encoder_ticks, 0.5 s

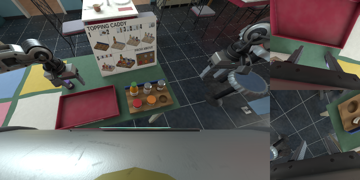R joints 60 77 -66 111 -98 87 -147, 378 -370 172, 0 0 -100, 0 100 0, 58. L joints 74 74 -93 117 -102 75 -122, 359 321 118, 0 -1 -100, -23 97 -1, 72. Torso joints 477. Base. Head 0 62. Camera 104 0 531, 47 0 -88, 0 -100 0
2734,2930,1294,3315,936,3040,373,58,2892,2892,987,3379,884,2904,655,72,477,0,0,2048,2048,2753

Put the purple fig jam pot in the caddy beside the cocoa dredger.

2734,2929,1294,3315,936,3040,373,58,2882,2898,1013,3137,953,2882,398,72,477,0,0,2048,2048,2753
